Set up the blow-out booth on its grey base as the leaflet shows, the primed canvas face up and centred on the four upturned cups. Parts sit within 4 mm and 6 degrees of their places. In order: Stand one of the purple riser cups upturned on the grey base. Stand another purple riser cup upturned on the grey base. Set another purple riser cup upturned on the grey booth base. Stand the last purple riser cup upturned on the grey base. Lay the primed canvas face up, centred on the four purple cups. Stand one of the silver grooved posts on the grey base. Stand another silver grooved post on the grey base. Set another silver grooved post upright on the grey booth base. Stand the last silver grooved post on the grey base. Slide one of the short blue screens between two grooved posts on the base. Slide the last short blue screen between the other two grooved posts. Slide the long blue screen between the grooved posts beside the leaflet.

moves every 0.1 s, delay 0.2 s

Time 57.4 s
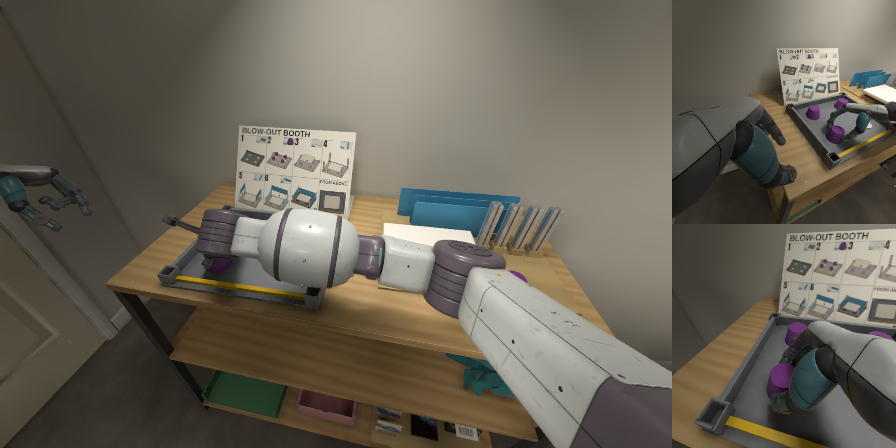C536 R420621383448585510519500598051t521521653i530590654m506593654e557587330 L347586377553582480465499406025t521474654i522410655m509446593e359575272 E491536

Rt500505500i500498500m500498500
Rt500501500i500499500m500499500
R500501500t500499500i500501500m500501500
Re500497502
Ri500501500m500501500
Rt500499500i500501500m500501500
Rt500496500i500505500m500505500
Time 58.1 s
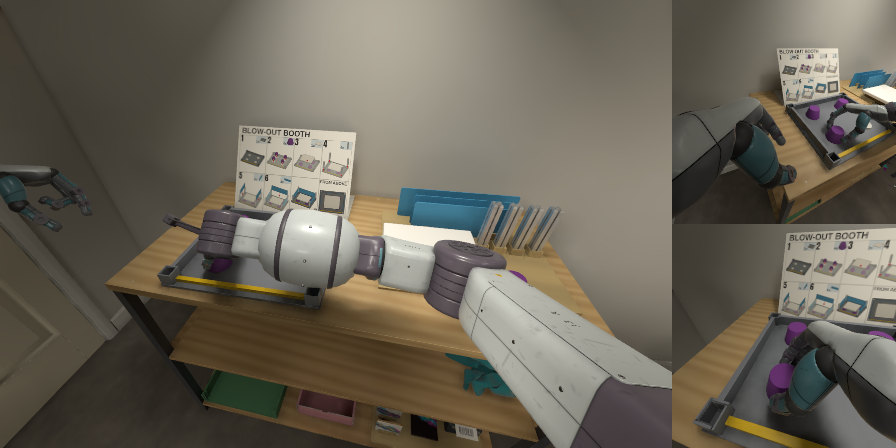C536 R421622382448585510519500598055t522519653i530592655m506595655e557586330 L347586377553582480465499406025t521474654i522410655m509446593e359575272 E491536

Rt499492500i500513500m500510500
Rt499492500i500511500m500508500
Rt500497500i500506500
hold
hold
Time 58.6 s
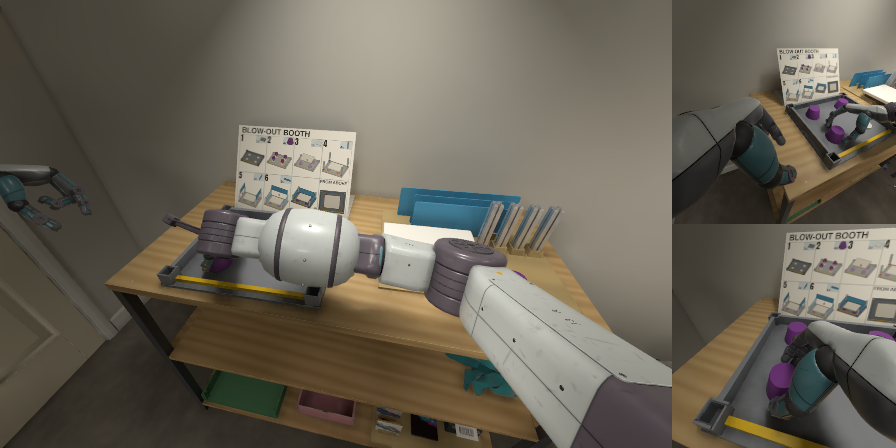C536 R421622382448585510519500598073t521511653i530604655m506604655e557586330 L347586377553582480465499406025t521474654i522410655m509446593e359575272 E491536

R502494500
R507484498
R514474497500501499500
R523468495500502499500e518485505
R533469494500504500500t500503500i500499500m500499500e526485504
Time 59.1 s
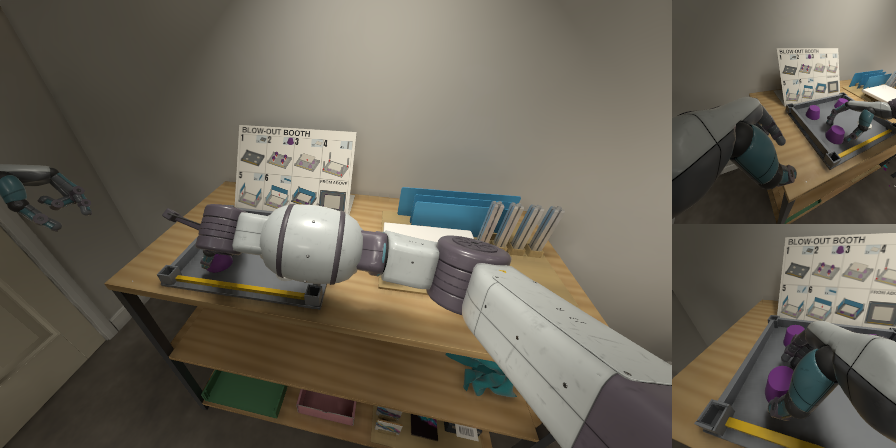C536 R423615382449585510520500598073t521511653i530604655m506604655e560584331 L347586377553582480465499406025t521474654i522410655m509446593e359575272 E491536

R542473493500506500500t500506500i500497500m500498500e533489501
R549479492499508499500t500502500i500499500m500499500e536492498
R552483491499508499500t500499500m500499500e538494496
R553486490499508499500e540495494
R553490489499509499500e540497492
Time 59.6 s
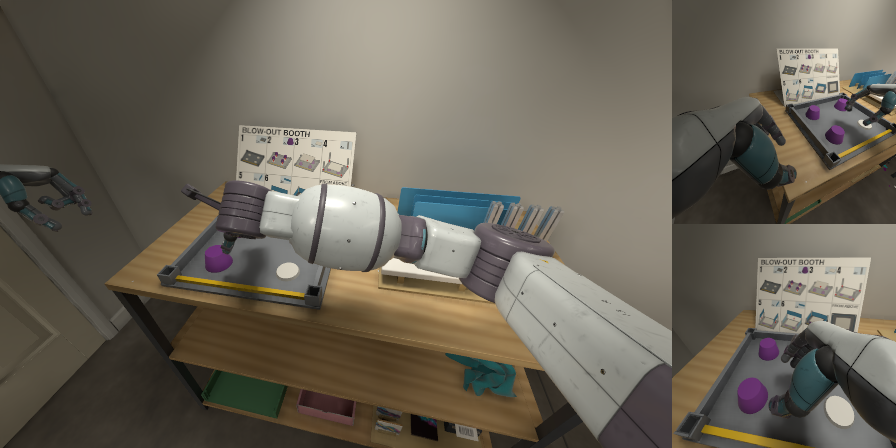C536 R446602378450585516531500595068t522515653i530603655m506603655e577579331 L347586377553582480465499406025t521474654i522410655m509446593e359575272 E491536

R554493489499509499500e540497490
R554498489499509499500e541499488
R555499489499509500500e541499486
R555501488499509499500e541499484 L500500500
R555501488499509499500e541498482
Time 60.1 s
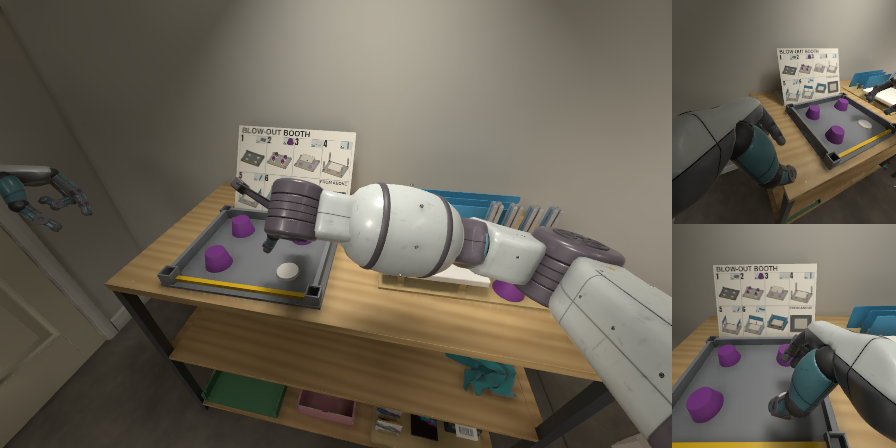C536 R474599372453585524546500589069t521513653i530603655m506603655e599578325 L347586377553582480465499406025t521474654i522410655m509446593e359575272 E491536

R554501488499509499500e541497480
R555501488499509499500e541496478
R555501488499509499500e541494477
R555501488499509499500e541495475
R555500488500509499500e540493472
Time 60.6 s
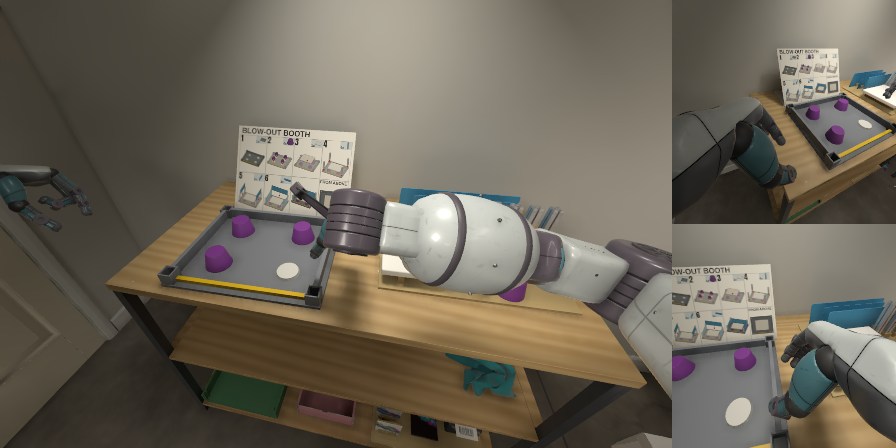C536 R506599366459586531561500580069t521513653i530603655m506603655e621576314 L347586377553582480465499406025t521474654i522410655m509446593e359575272 E491536

R555500488500509499500e540491470
R554501488499509500500e540489468
R554501489499509500500e539488466
R554500489499509499500e538485464
R554501488499509499500e536483462
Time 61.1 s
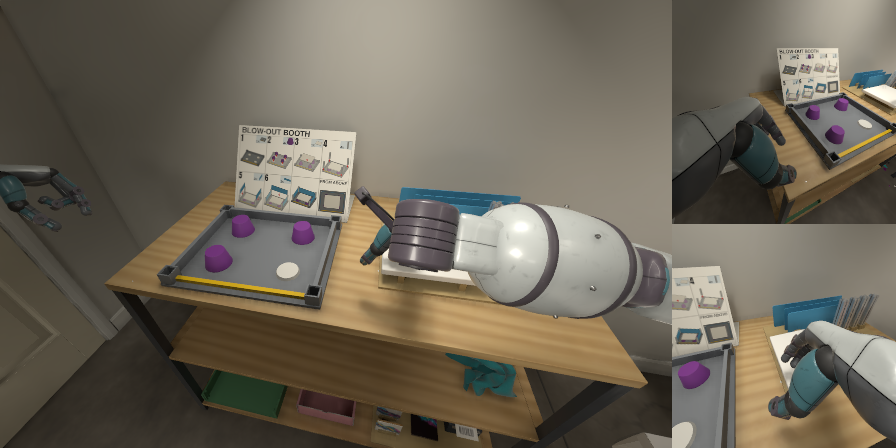C536 R532598360463585537572501570069t521513653i530603655m506603655e642571297 L347586377553582480465499406025t521474654i522410655m509446593e359575272 E491536

R554500488499509499500e535481460
R554500488499509499500e534479458
R554500488500509499500e533476455
R554500489500509500500
R554500489500509500500
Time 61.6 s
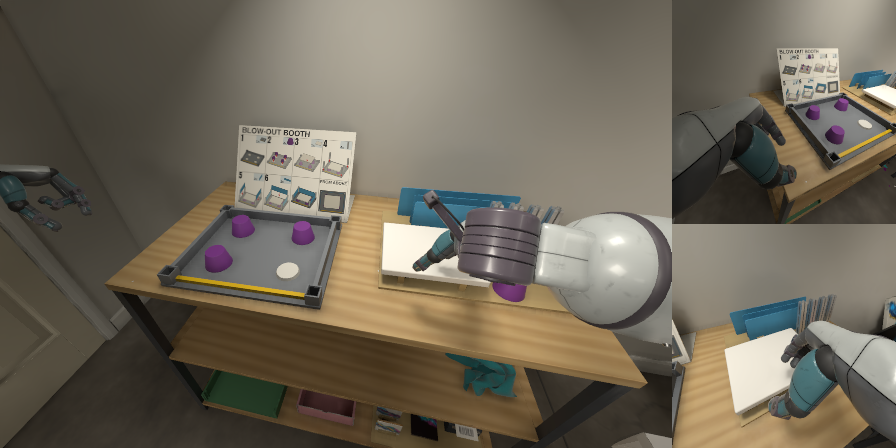C536 R563599354471586542583500556069t521513653i530603655m506603655e661561275 L347586377553582480465499406025t521474654i522410655m509446593e359575272 E491536

R554501489499509499500
R553503490499509499500
R551506494500509500500
R549510497500509500500
R546514501500508499500
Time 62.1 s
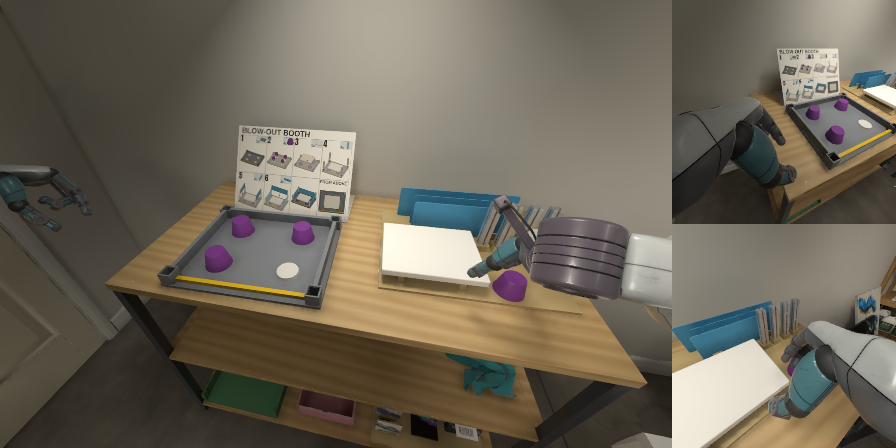C536 R589600349478586545590501543069t521513653i530603655m506603655e672546251 L347586377553582480465499406025t521474654i522410655m509446593e359575272 E491536

R543518505500508499500
R536518506500507500500
R527515506500505500500
R516509504500503499500
R506504502
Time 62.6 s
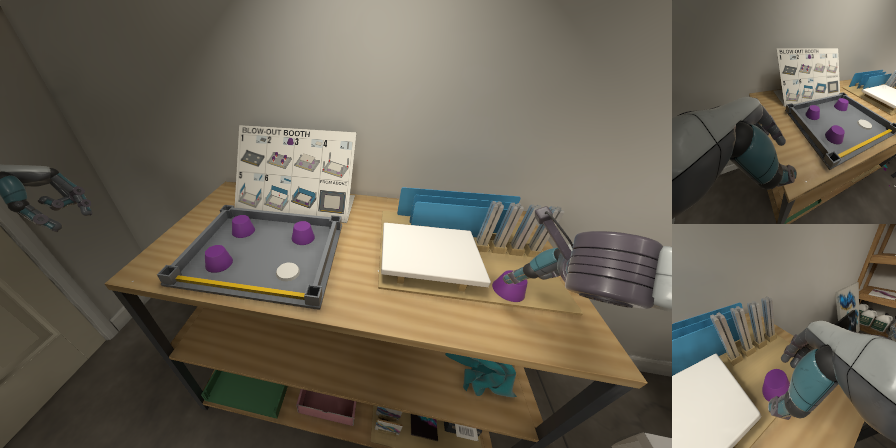C536 R610609352484586548595501531069t521513653i530603655m506603655e674539240 L347586377553582480465499406025t521474654i522410655m509446593e359575272 E491536

hold
R500500500
hold
R499505502
R498514506
R497521510
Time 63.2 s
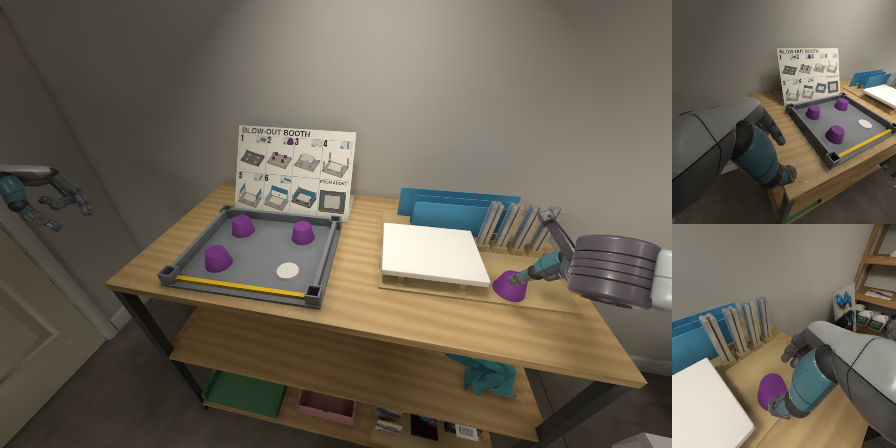C536 R611610352485586548595500530069t521513653i530603655m506603655e674540241 L347586377553582480465499406025t521474654i522410655m509446593e359575272 E491536

R497524512
R497523512
R497518510
R498511506
R499505502
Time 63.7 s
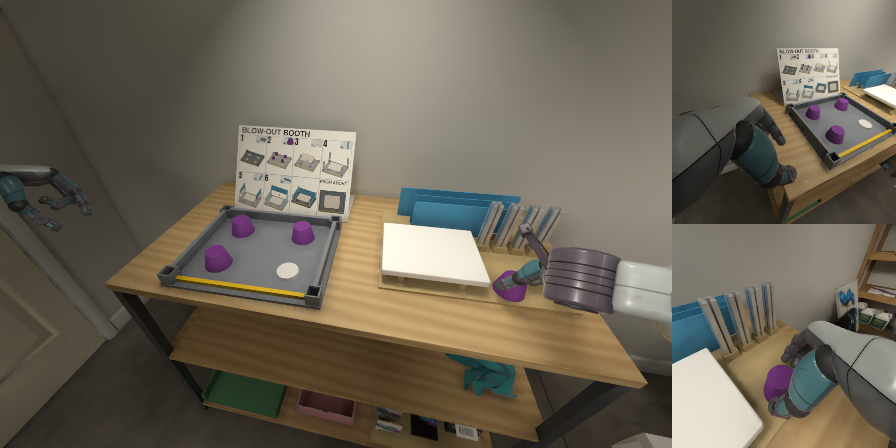C536 R610622358485587548595500530069t521513653i530603655m506603655e673547248 L347586377553582480465499406025t521474654i522410655m509446593e359575272 E491536

hold
hold
Rt500503500i500497500m500496500
Rt500505500i500495500m500495500
Ri500495500m500495500
Rt500504500i500495500m500495500
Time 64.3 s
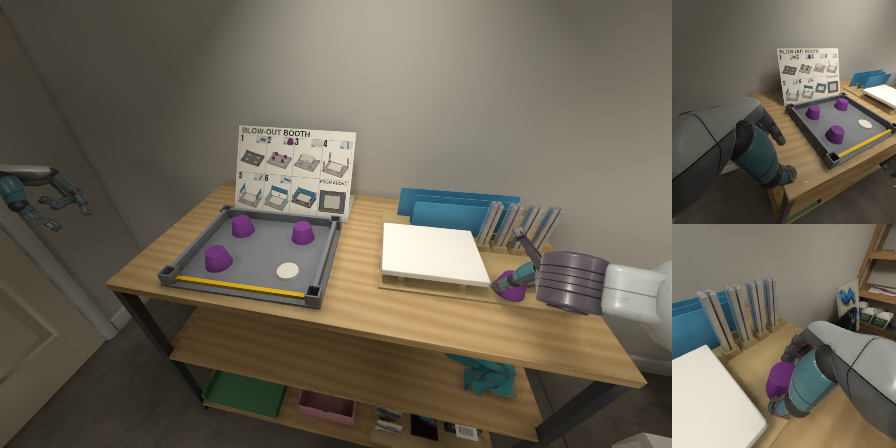C536 R609623358485586548595500530064t522516653i530600655m506600655e672548248 L347586377553582480465499406025t521474654i522410655m509446593e359575272 E491536

Rt500504500i500495500m500495500
Ri500495500m500495500
Rt500499500i500495500m500500499
Ri500495500
Rt500503500i500499500m500498500
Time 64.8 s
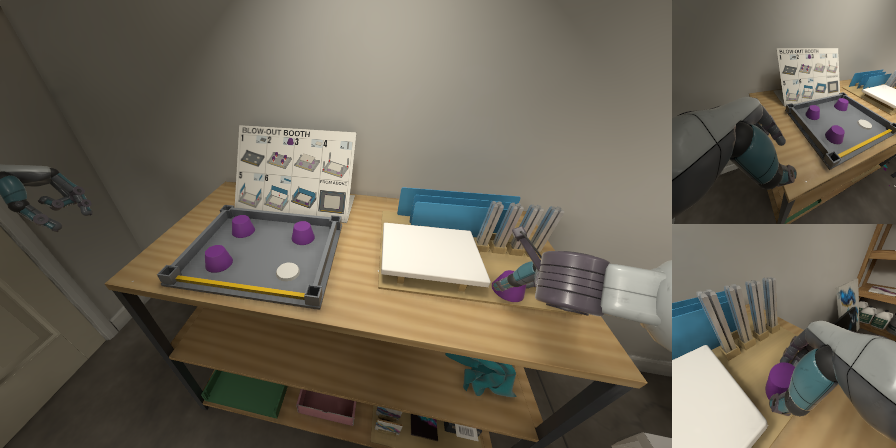C536 R610623358485586548595500530055t522518654i530593655m506595655e672548248 L347586377553582480465499406025t521474654i522410655m509446593e359575272 E491536

Rt500508499i500498499m500497500
Rt500512499i500496499m500496500
Ri500495499
Ri500494499m500495499
Ri500493499
Rt501509499
Rt501510499
hold
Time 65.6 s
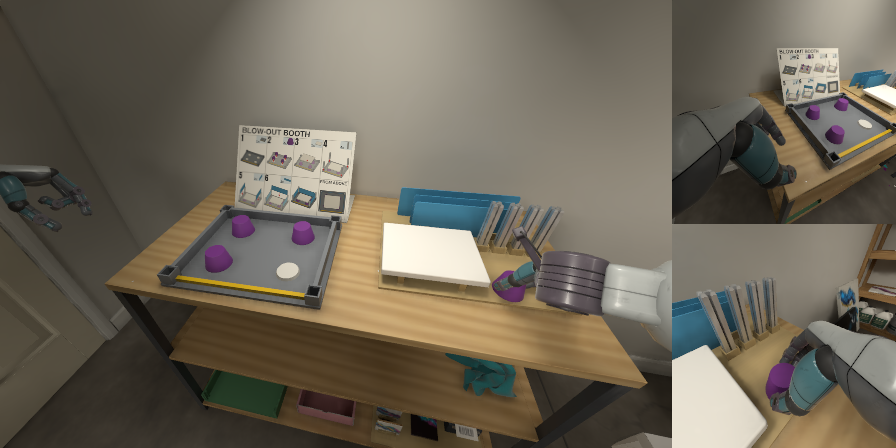C536 R610623358485586548595500530051t522520653i530591654m506593654e672548248 L347586377553582480465499406025t521474654i522410655m509446593e359575272 E491536

R500493500
R499482500
R494470498500498501500
R485462494500497501500
R474460491500495500500
R464463491499494500500
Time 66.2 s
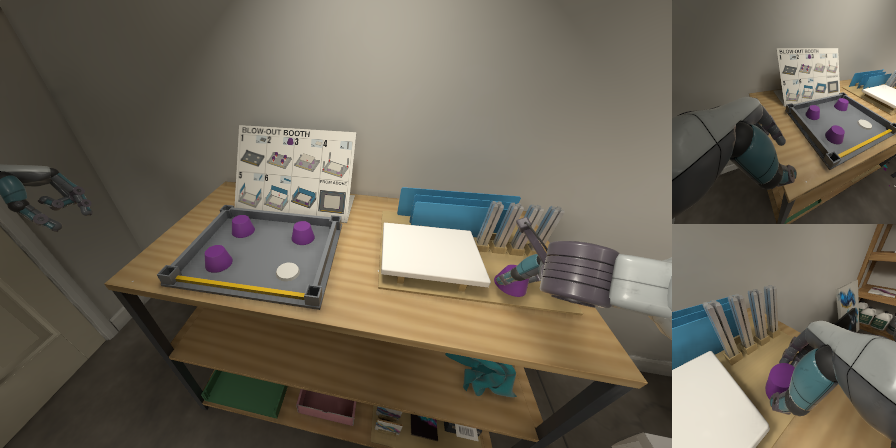C536 R607612357483586548595501532051t522521653i530591654m506593654e673545247 L347586377553582480465499406025t521474654i522410655m509446593e359575272 E491536

R455473495499492500500
R449484502500491500500e489517534
R446494507500490500500e485521541
R442497509500489500500
R441500509500489500500
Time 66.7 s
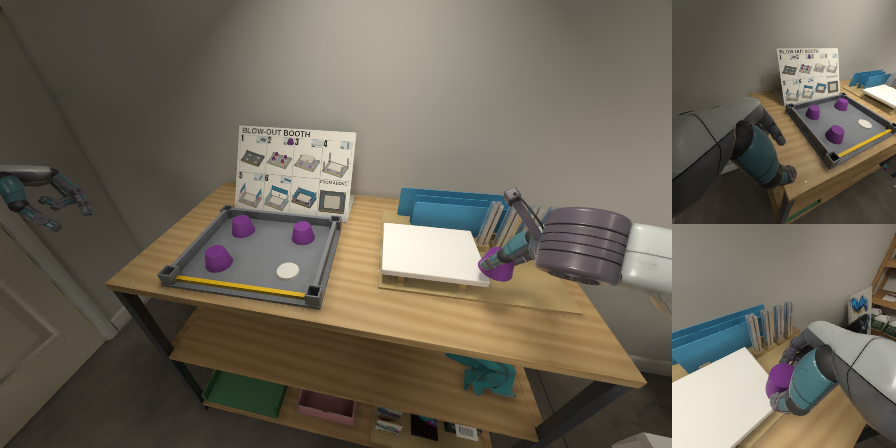C536 R587599355478586545590500543051t522521653i530591654m506593654e669551259 L347586377553582480465499406025t521474654i522410655m509446593e359575272 E491536

R444500510500490501500
R445500509500490501500
R445500509500490500500e471522542
R445500509500490500500e469518541
R444499509501490501500e467516539
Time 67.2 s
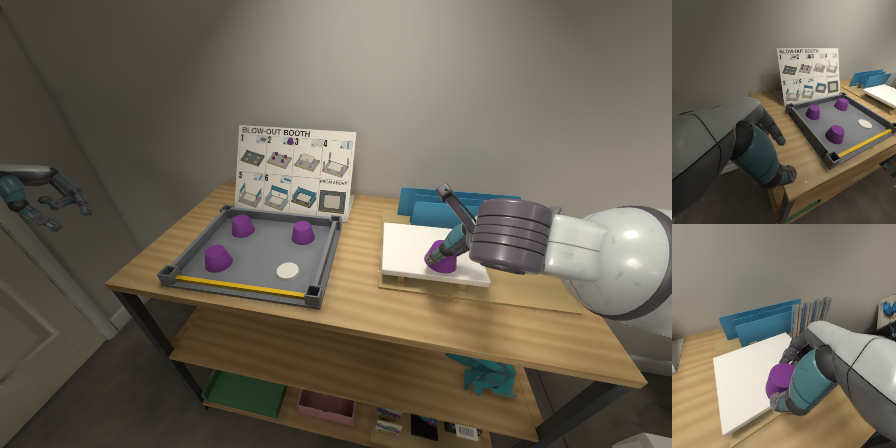C536 R556599360469587540580501560051t522521653i530591654m506593654e655565283 L347586377553582480465499406025t521474654i522410655m509446593e359575272 E491536

R445500509501489501500e466517535
R445500509500489500500e464515535
R445500509500490500500e463512534
R444499509500490501500e462510532
R445499509501490501500e462509529
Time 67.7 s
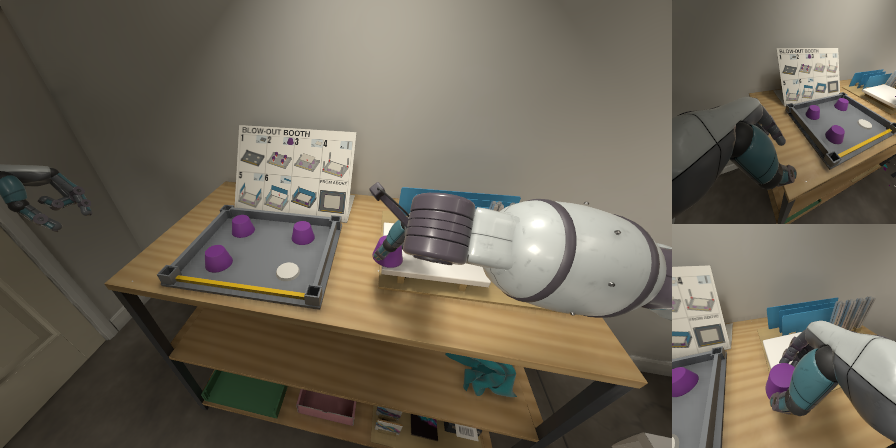C536 R527599364463587533567501574051t522521653i530591654m506593654e636573303 L347586377553582480465499406025t521474654i522410655m509446593e359575272 E491536

R445499509501490500500e461508528
R446501509501490500500e461507525
R446503509500490501500e462507522
R448509508500490501500e464508518
R452516508500491501500e467511514
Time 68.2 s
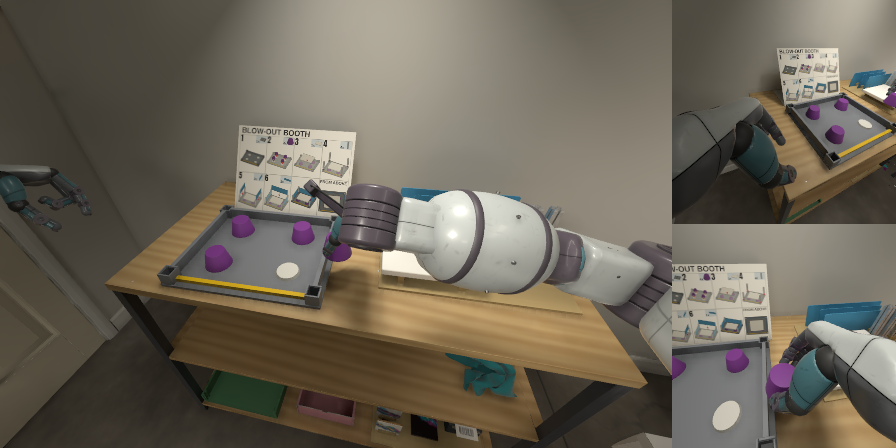C536 R497599369457587526553500585051t522521653i530591654m506593654e615577317 L347586377553582480465499406025t521474654i522410655m509446593e359575272 E491536

R457524507501492501500e471513510
R463530505501493501500
R472530504500494501500
R481524503500496501500
R490516501
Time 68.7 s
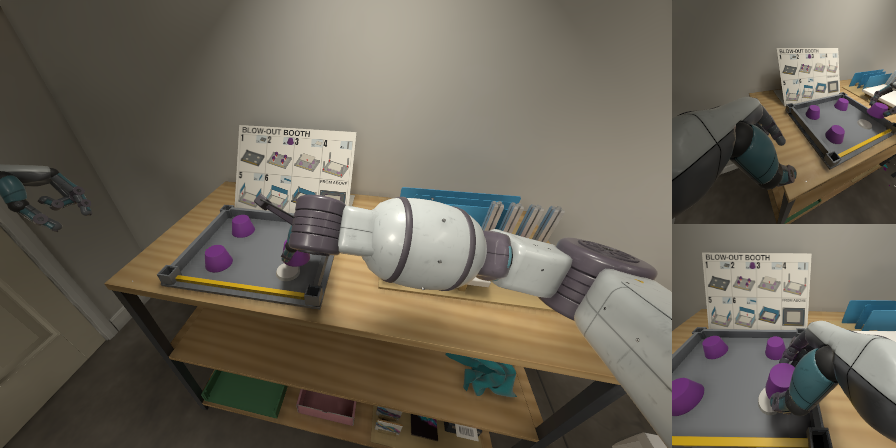C536 R472611372453586519538501592051t522521653i530591654m506593654e600583322 L347586377553582480465499406025t521474654i522410655m509446593e359575272 E491536

R497508500
R500502500
hold
hold
R501505501501500499500e501498500
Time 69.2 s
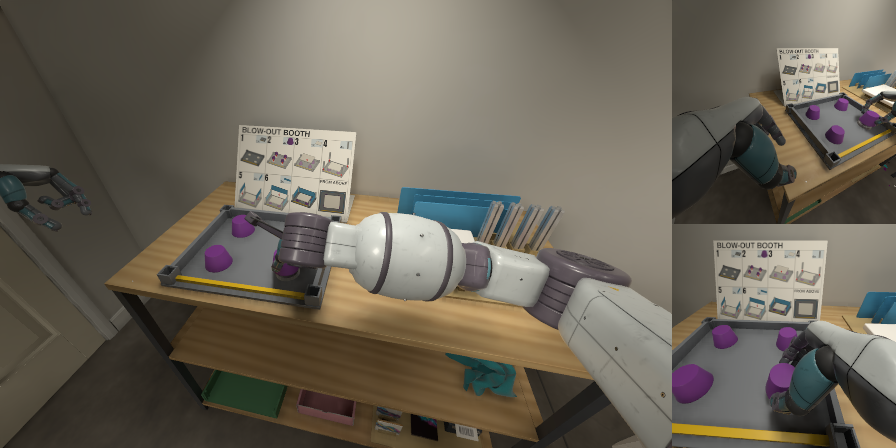C536 R469615373452586518537501593051t522521653i530591654m506593654e598586322 L347586377553582480465499406025t521474654i522410655m509446593e359575272 E491536

R501511502
R501512502501500499500
R501511501500500499500
R501509501
R500508500
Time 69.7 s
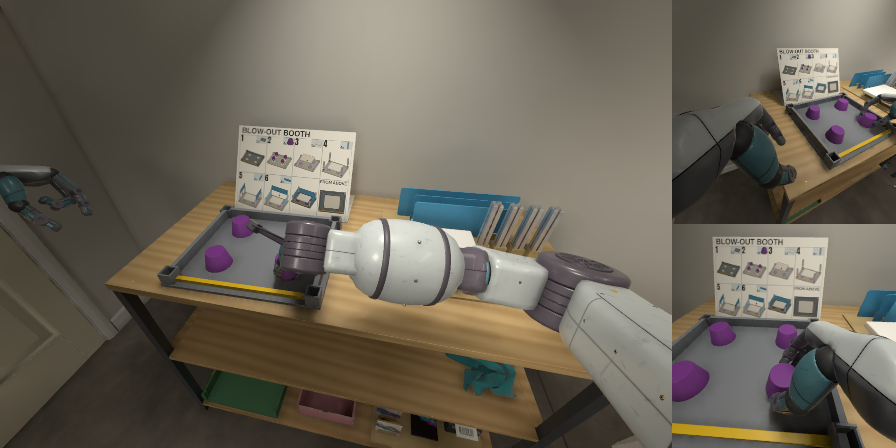C536 R470620373454587519537499593051t522521653i530591654m506593654e599587322 L347586377553582480465499406025t521474654i522410655m509446593e359575272 E491536

R500505499
hold
hold
hold
Rt500505500i500498500m500498500
Rt499500500i500499500m500499500
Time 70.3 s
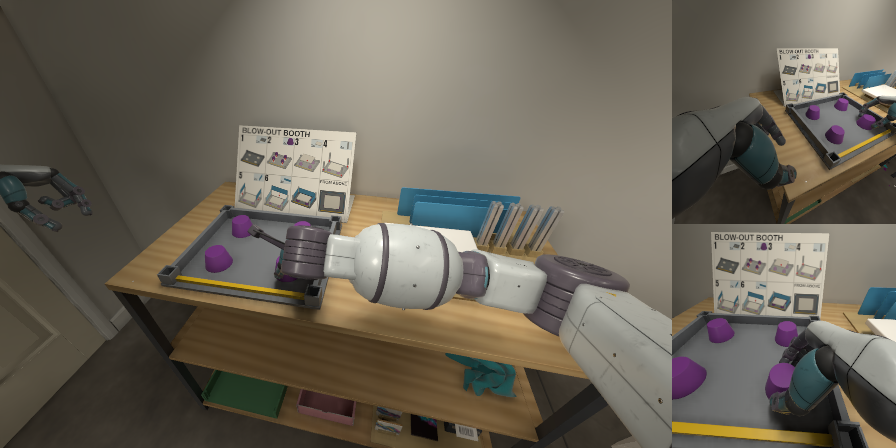C536 R470622373454587519537499593053t522519654i530591655m506594655e599588321 L347586377553582480465499406025t521474654i522410655m509446593e359575272 E491536

Rt500499500i500501500m500501500
hold
Rt500499500i500501500m500501500
Ri500501500m500501500
Rt500495500i500505500m500505500
Rt499492500i500512500m500510500
hold
Rt499497500i499506500m500504500
hold
Rt500501500
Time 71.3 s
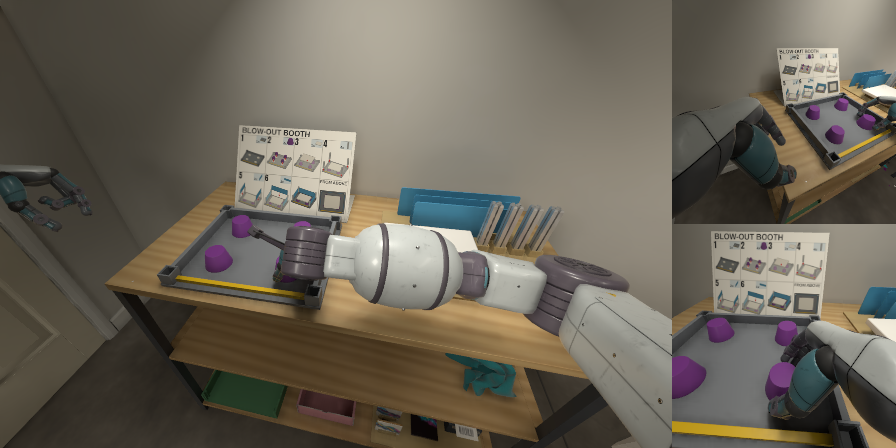C536 R470622373454587519537499593073t521511654i530604655m506604655e599588321 L347586377553582480465499406025t521474654i522410655m509446593e359575272 E491536

R502495500
R505487498e505491502
R508477496e508486503
R511469495e509484503
R511464496e509484503
R510463496e507481504
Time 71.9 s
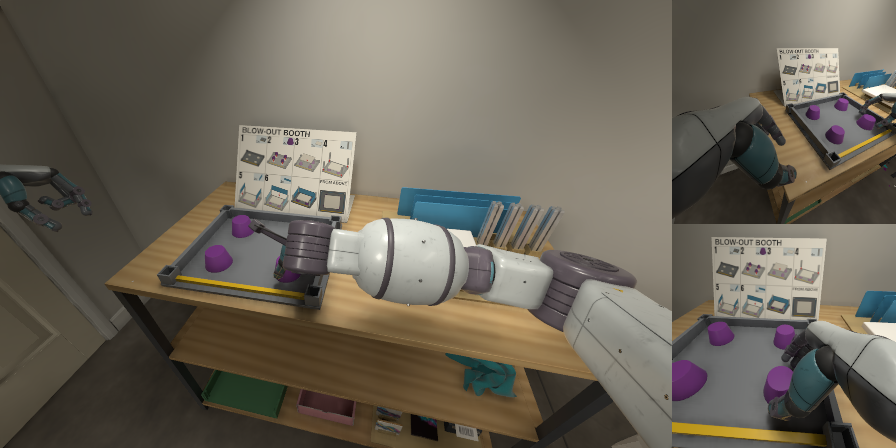C536 R473613372454587519537499593072t521512654i529604655m506604655e602584322 L347586377553582480465499406025t521474654i522410655m509446593e359575272 E491536

R508467497
R506475498
R503485499
hold
R500499500
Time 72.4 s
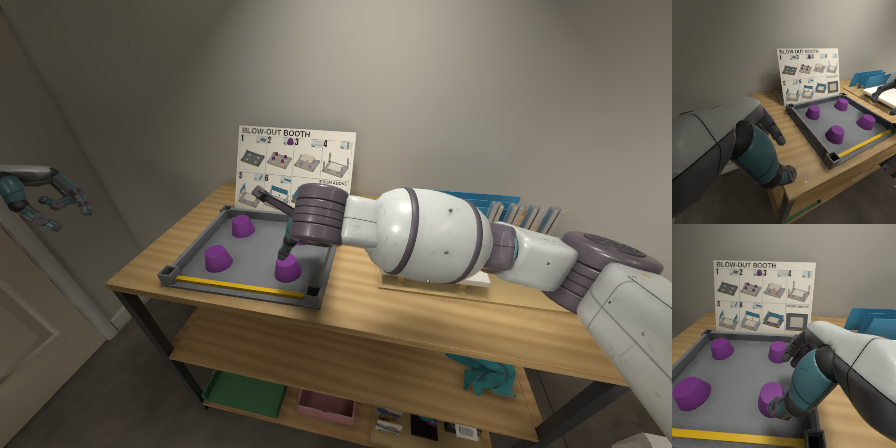C536 R477599371454587519537499593072t521512654i529604655m506604655e604577323 L347586377553582480465499406025t521474654i522410655m509446593e359575272 E491536

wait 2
Rt500499500i500501500m500499500
Rt500494500i498507501m500487497
Rt500485500i495513501m501463477
Rt500480499i493520499m502456454
Rt500481498i494517497m502469451
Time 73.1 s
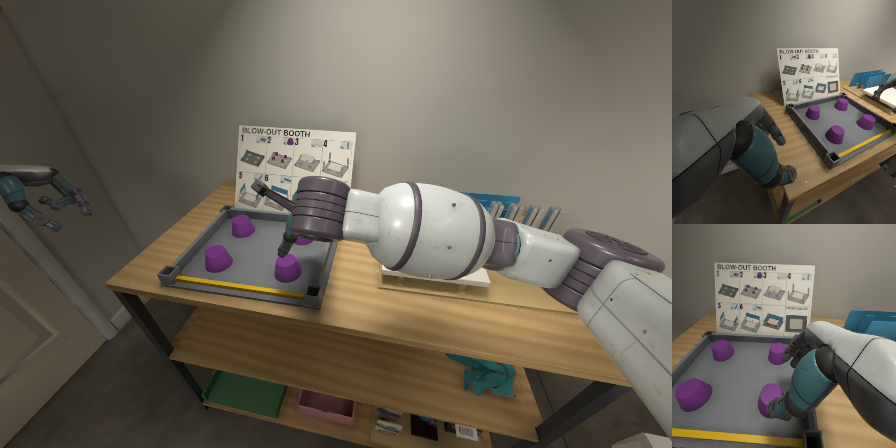C536 R477598370454587519537499593074t521505654i527613656m506585647e604577323 L347586377553582480465499406025t521474654i522410655m509446593e359575272 E491536

hold
Ri499503499m501496488
Rm501499493
Rm500500494
R504500501t500508501i500497501 L506502500
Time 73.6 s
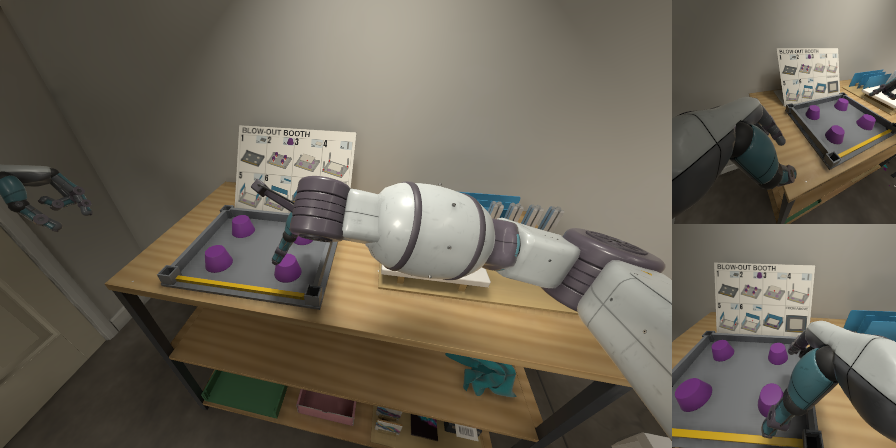C536 R477598370454587519537499593085t521486652i521630653m508554598e604577323 L347586377553582480465499406025t521474654i522410655m509446593e359575272 E491536

R511500501500499500500t500511502i500494502 L517505501
R521499501500499501500t500513501i500491502 L532509503500499499500
R530499502500499502500t500511500i500490501e533494485 L545511504500498498500
R537499502501498503500t500510500i500490500 L552512504499498498500
R541499502501498503500t500510500i500490500 L555511504499498498500
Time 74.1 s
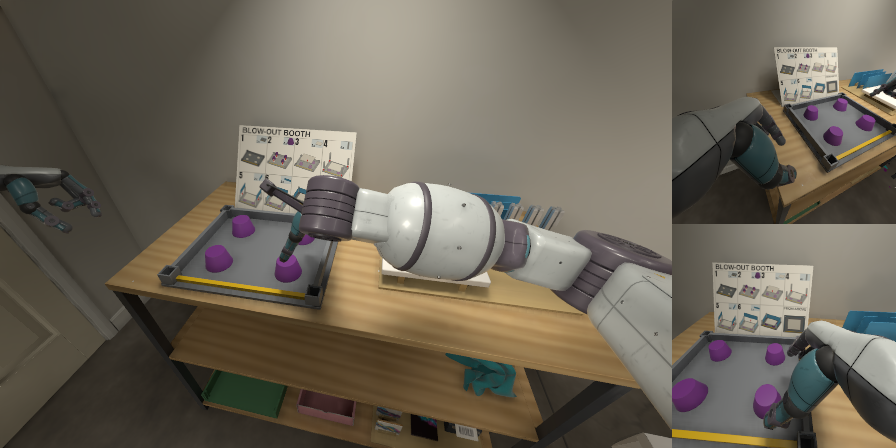C536 R483598371453586519536499593068t522499654i521621655m508554593e613576319 L357589378554582480466500406025t521474654i522410655m509446593e360584269 E491536

R542500502500498503500t500510500i500490500 L556509504500498497500
R542500503500498503500t500511500i500490500e543491470 L556507504500498497500
R542500502501498502500t500510500i500491500e543488468 L555506504500499497500
R542499503501498503500t500509500i500490500e540489466 L556504504499499497500
R542500503500498503500t500508500i500490500e538488465 L556502505499498497500
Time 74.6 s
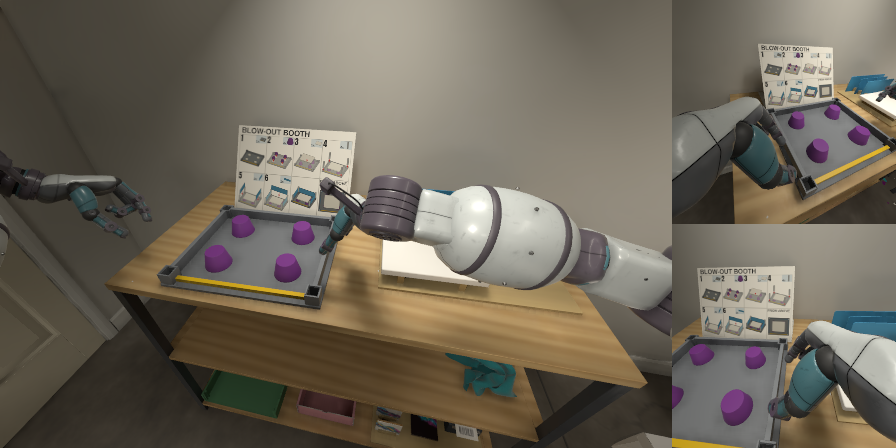C536 R504597372448584518533500594043t521515653i522604655m508554593e635572304 L386593380557580482470500405025t521474654i522410655m509446593e366598265 E491536

R543501502500498503500t500502500i500494500e536486464 L557503505500498498500
R542499502501498503500t500502499i500496499m500500499e534484463 L556502505500498498500
R542500502501499503500t500499500i500497500m501500500e531484463 L556502504500498497500
R542500503500499503500t500502500i500496500m500500501 L555501504500498497500
R542501503500498503500t500501500i500498500m500500501 L556503504499498498500
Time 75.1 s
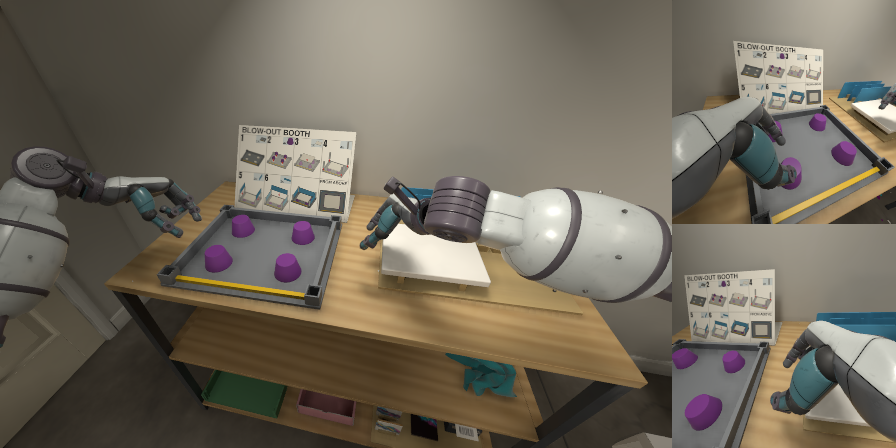C536 R526597373444581517530500596030t521523653i522593655m508554592e654565285 L416595383560578483473500404025t521474654i522410655m509446593e374607268 E491536

R543501503501498503500t501506499i501494499m500500498 L556502505499498498500
R543500503501498503500t500502500i500499500m500501500 L556502505500498498500
R543500502500498503500t500501500i500498500 L556502505500499497500
R542500502500498503500i499502500 L556502504500499497500
R542500503501499503500i500501500m500500501 L556502505500498498500
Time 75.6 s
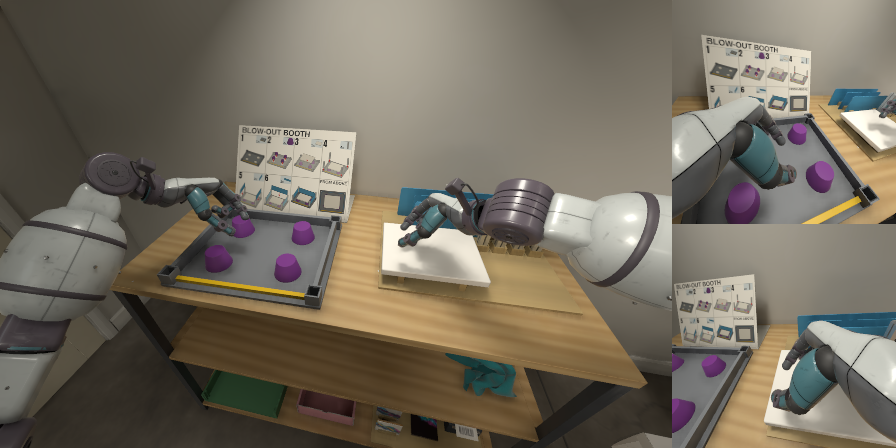C536 R548597375439578516527501596025t522527653i522589655m509554592e666556266 L446596385563576484476500403025t521474654i522410655m509446593e386614273 E491536

R542500503501499503500 L556502505500498498500
R542500503501498503500 L556501505500498498500
R542501503500498503500 L556502504500498498500
R542501503500498503500 L556502504500498498500
R542501503 L556502505500498498500
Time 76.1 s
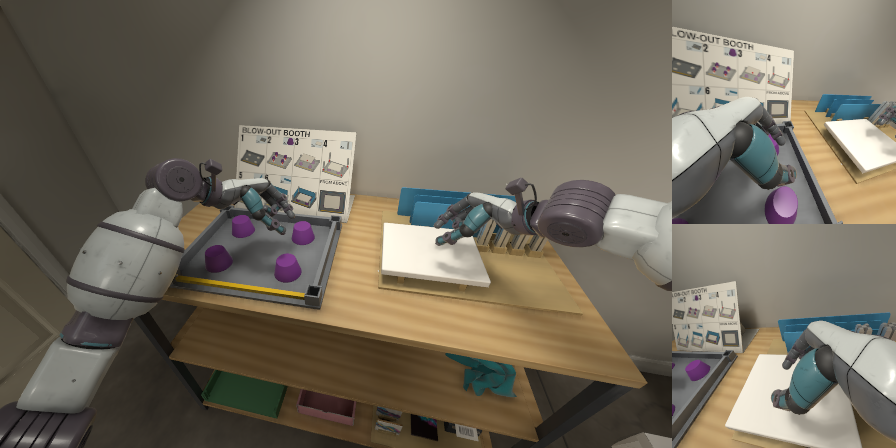C536 R570597376434574515523501597025t522526653i522590655m509554593e672547251 L476596388566573486479500402025t521474654i522410655m509446593e400618280 E491536

R541505502501499502500 L556502505500498498500
R539510502501499503500 L555504505500497498500
R535516502500499503500 L552510504
R531521502500499502500 L549516504500498498500e520503506
R526524502500499501500 L544524504500498498500e508500504
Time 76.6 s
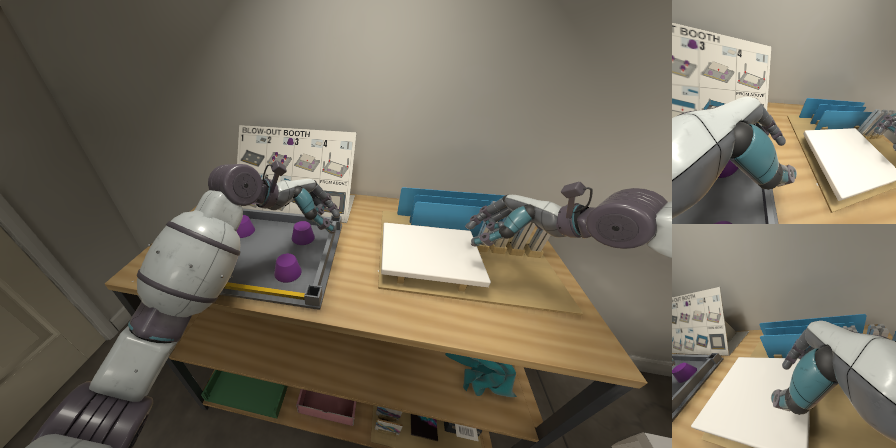C536 R591600378431571514521501598025t522526653i522590655m509554593e674541243 L505598390569571488482500402025t521474654i522410655m509446593e417622286 E491536

R521525502500499501500 L538529503500498498500e498497503
R515523501 L529530502
R509518500 L519525502500499499500e505505497
R505511500501500500500 L511517501
L503507501
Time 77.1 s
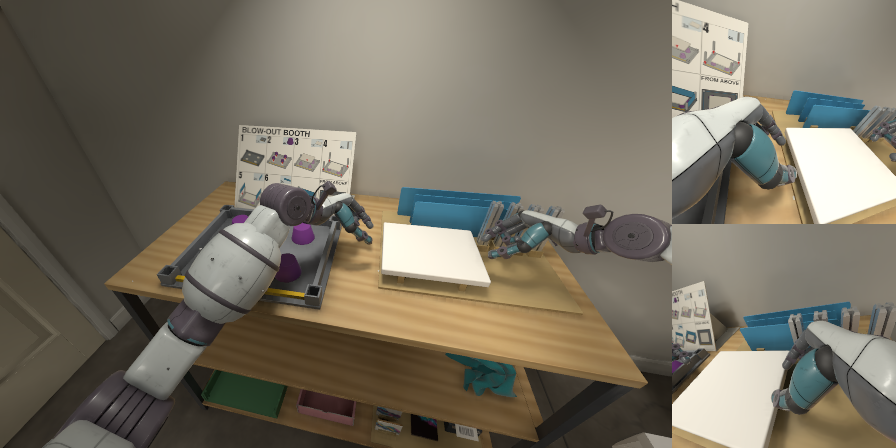C536 R602612378429569513519502598025t522526653i522590655m509554593e674542242 L526611391571569489484500401025t521474654i522410655m509446593e420622287 E491536

hold
hold
hold
hold
R499508499 L502507499
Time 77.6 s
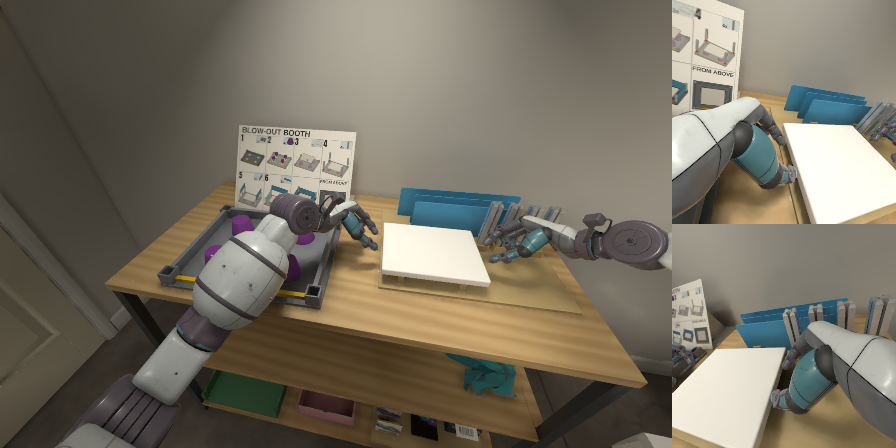C536 R603614378429569513519501598025t522526653i522590655m509554593e674542243 L527614392571569489485500401025t521474654i522410655m509446593e420623286 E491536

R497516499 L504515498
R496521499 L506521498501500500500e496502496
R495521499 L507521498e489496499
R493517500 L508517498e494497500
R490513500 L510513497500501500500e503502500
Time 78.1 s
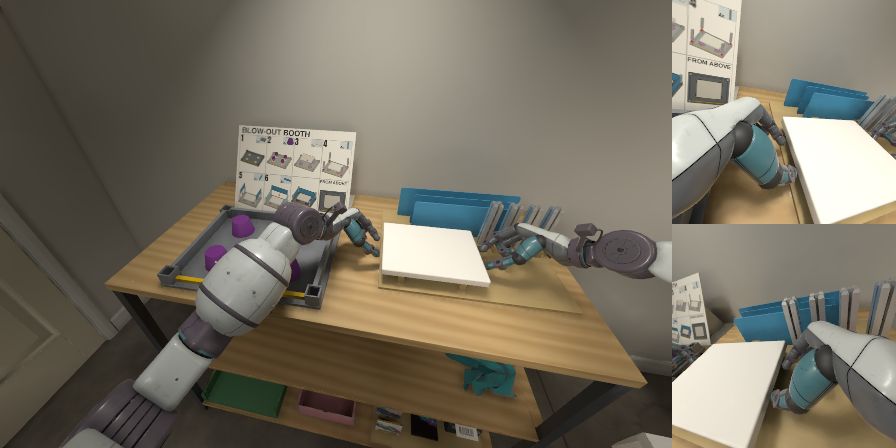C536 R601621378429569513519501598025t522526653i522590655m509554593e673544245 L529621391571570490485501401025t521474654i522410655m509446593e418623285 E491536

R490509501 L511509498
R491507501 L509506498
R495503501 L506503499
R498501500
hold
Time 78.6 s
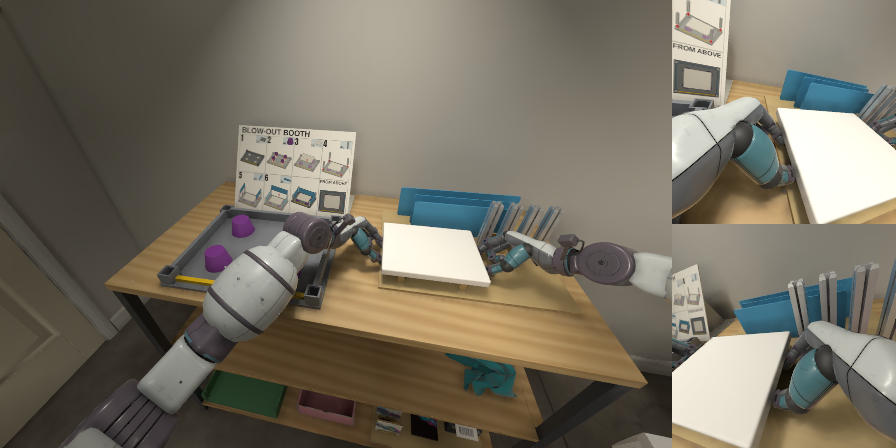C536 R597626378429569513519501598025t522526653i522590655m509554593e673547247 L534626390571570489484501401025t521474654i522410655m509446593e421624285 E491536

hold
hold
hold
Ri499500500 L500499499
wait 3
R500493500 L499492500
R498483500 L498483500
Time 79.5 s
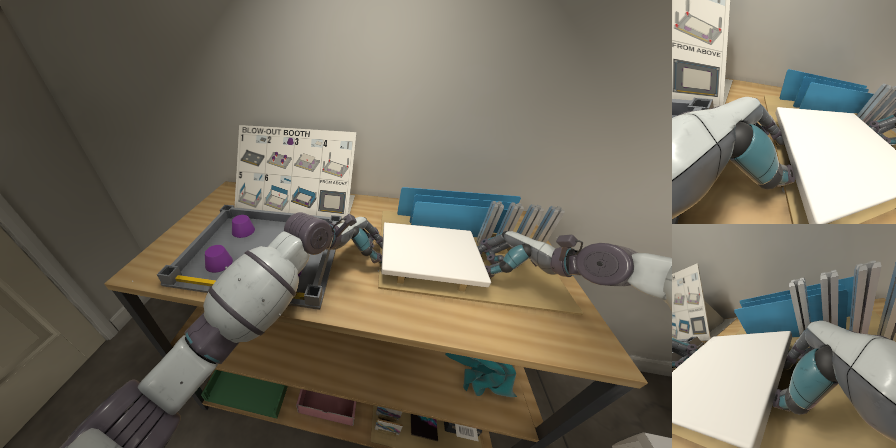C536 R597626378429569513519501598026t522526653i522590655m509554593e673547247 L534626390571570489484501401025t521474654i522410655m509446593e421624284 E491536

R495471500 L495471501
R489464501 L489465501
R477466502 L477466502
R464474503500499501500t500500501 L465475503
R454487504 L455487505t501500499
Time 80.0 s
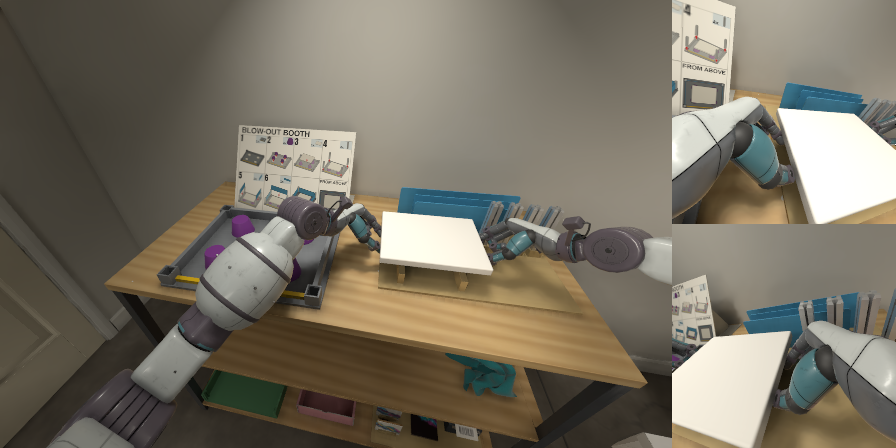C536 R592612379429569514520501598026t521526653i522590655m509554593e673544246 L529612391571570490484501401025t521474654i522410655m509446593e417620288 E491536

R450495506e493514523 L451495506i499500500e469492492
R448500506i500499500 L449500505
R448499506 L449499505t501501500
R447501504 L449500505
R448500505 L449500505
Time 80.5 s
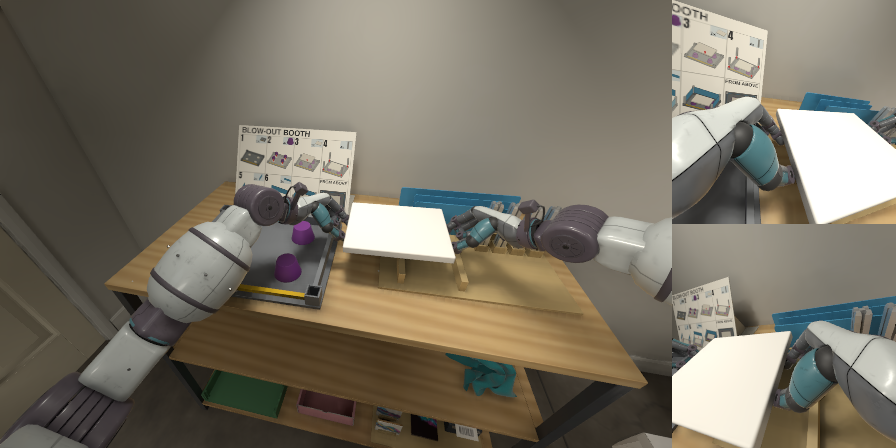C536 R564609381428568513519501598026t521526654i522590655m509554593e670552257 L501608393571570490484501401026t521474653i522410655m509446593e402616283 E491536

R448500504t501500499 L449500505500500501500
R449500505e482521532 L449500506
R449500505e479521534 L449499506t502500501
R448499505e476523534 L449500505
R448500504e474523534 L449500505i500501500
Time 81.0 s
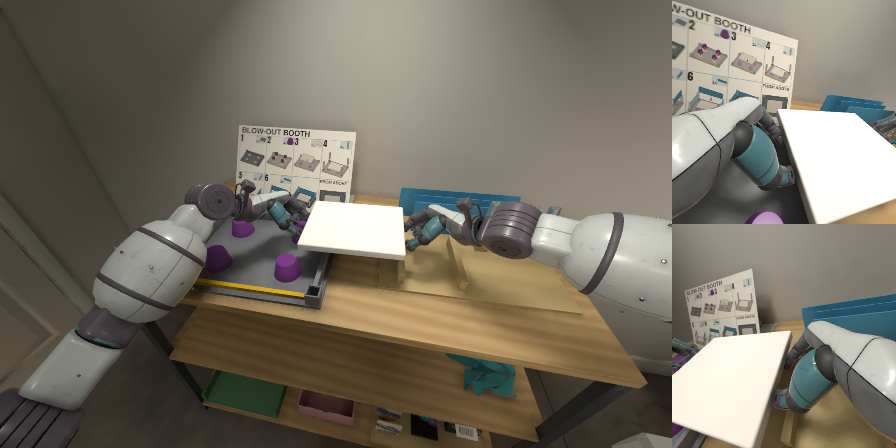C536 R540608384428568513519501598025t521526653i522590655m509554593e660564274 L476608396571570490484501401026t521474653i522410655m509446593e389612278 E491536

R449500505 L449499505
R449501505 L449501505t501500500
R449500505 L449500505
R449499505e465520532 L449500505
R449499505501501500500e462518532 L449499505i500499500
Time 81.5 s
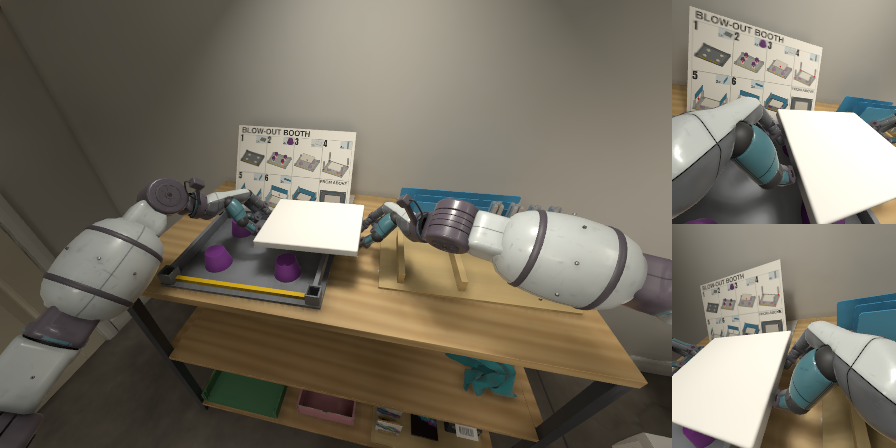C536 R513609386428569512518501598025t522526653i522590655m509554593e645576292 L449609399571570489484501401026t522474654i522411655m509446593e381608273 E491536

R449500505i500500499e461517530 L449500505t500499500
R450504504t500500501e461517527 L451503505
R456511504500500500500 L457511505
R465519503i500501500 L465519504
R477522502t500505499i500497500m500500498 L477522503i500501500
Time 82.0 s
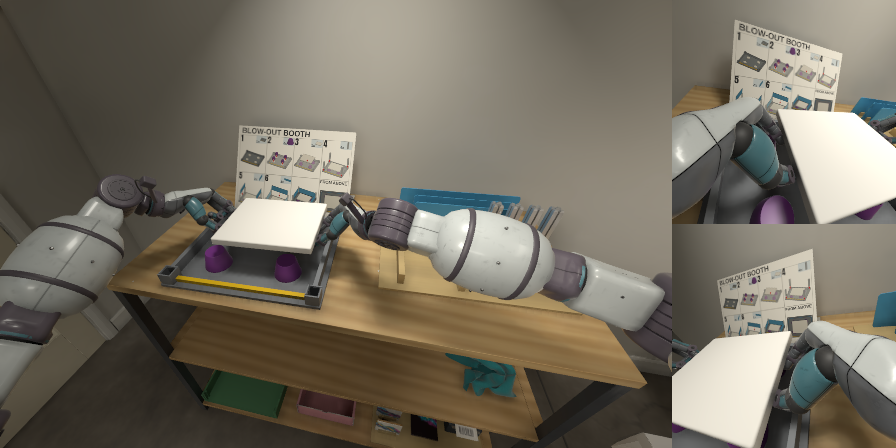C536 R487611389428569513519501598026t521526654i522589654m509555593e626585307 L423611402571570489484501401026t521474653i522410655m509446593e376604272 E491536

R487520501t501508499i501494500m500499496 L488519501
R495512500t500505499i500495500 L496512500
Rt500501500i500498500m500500496
Rt500498500i500501500m500500496
Rt500497500i500502500
